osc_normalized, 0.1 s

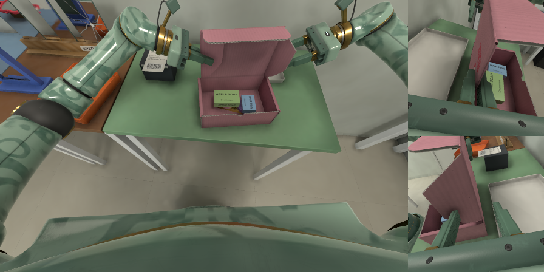R 598 -269 145, 1 92 -40, 100 -1 0, 56. L 594 -39 147, -1 -91 -41, -100 1 0, 6. Base. Camera 190 -3 452, 43 -2 -90, -5 -100 0

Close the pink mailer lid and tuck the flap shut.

[0.003, 0.082, 0.000, 0.000, 0.000, 0.000, -0.02, 0.000, 0.000, 0.000, 0.000, 0.000, 0.000, 1.00, 0.000, 0.000, 0.000]
